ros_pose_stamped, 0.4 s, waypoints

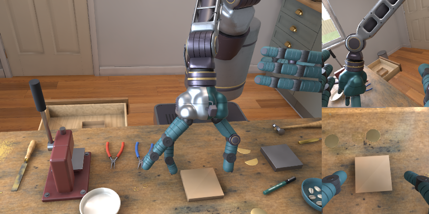R 326 818 818, 2 50 -86, 100 -4 0, 138, tips 0 -84 232, 37 164 207, 0 82 235, -37 158 212. L 123 681 1077, 86 -51 -7, -50 -79 -34, 202, tips 0 120 232, 37 -117 234, 0 -117 234, -37 -117 234. Camera 558 1356 1425, -15 -80 -58, -99 14 6
right_pose: {position: {x: 0.3262, y: 0.8180, z: 0.8176}, orientation: {x: -0.697, y: -0.668, z: -0.188, w: 0.182}}
right_gripper: {position: 0.1381}
right_thumb: {thumb_x: 0.0000, thumb_y: -0.0842, thumb_z: 0.2322}
right_index: {index_x: 0.0368, index_y: 0.1637, index_z: 0.2067}
right_middle: {middle_x: 0.0000, middle_y: 0.0822, middle_z: 0.2345}
right_ring: {ring_x: -0.0368, ring_y: 0.1579, ring_z: 0.2122}
left_pose: {position: {x: 0.1228, y: 0.6811, z: 1.0775}, orientation: {x: 0.661, y: -0.314, z: 0.679, w: 0.064}}
left_gripper: {position: 0.2017}
left_thumb: {thumb_x: 0.0000, thumb_y: 0.1196, thumb_z: 0.2318}
left_index: {index_x: 0.0368, index_y: -0.1169, index_z: 0.2345}
left_middle: {middle_x: 0.0000, middle_y: -0.1169, middle_z: 0.2345}
left_ring: {ring_x: -0.0368, ring_y: -0.1169, ring_z: 0.2345}

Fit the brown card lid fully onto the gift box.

right_pose: {position: {x: 0.3226, y: 0.8238, z: 0.8122}, orientation: {x: -0.695, y: -0.666, z: -0.196, w: 0.188}}
right_gripper: {position: 0.1393}
right_thumb: {thumb_x: 0.0000, thumb_y: -0.0846, thumb_z: 0.2322}
right_index: {index_x: 0.0369, index_y: 0.1635, index_z: 0.2067}
right_middle: {middle_x: 0.0000, middle_y: 0.0825, middle_z: 0.2345}
right_ring: {ring_x: -0.0369, ring_y: 0.1640, ring_z: 0.2061}
left_pose: {position: {x: 0.1229, y: 0.6809, z: 1.0777}, orientation: {x: 0.661, y: -0.314, z: 0.679, w: 0.064}}
